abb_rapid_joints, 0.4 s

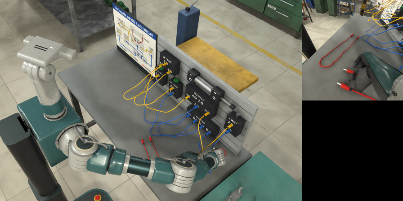R joints 76 47 -116 59 -34 72 94, 468 -263 10, -44 3 -90, 10 99 -1, 10, tips 17 29 106, 18 65 108, 7 43 74, -10 40 66, -22 39 59. Torso joints 718. Base. Camera -71 -716 1277, 41 53 -74, 79 -61 0
MoveAbsJ [75.7,47.0,-116.3,59.4,-34.4,72.4,94.4], vmax, fine, tool0;
g_MoveTo 10.5;
Set_thumb [17.1,28.6,106.2];
Set_index [17.5,64.8,107.7];
Set_middle [6.7,43.4,73.8];
Set_ring [-10.0,40.0,65.9];
Set_little [-21.5,39.2,59.4];
Set_torso [718.5];
Set_base [0.0,0.0,0.0];

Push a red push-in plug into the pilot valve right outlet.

MoveAbsJ [74.8,46.6,-116.1,59.3,-34.2,71.5,94.3], vmax, fine, tool0;
g_MoveTo 10.8;
Set_thumb [17.2,28.7,106.2];
Set_index [17.4,64.6,107.6];
Set_middle [6.7,44.3,73.2];
Set_ring [-10.1,40.1,65.3];
Set_little [-20.8,39.5,58.5];
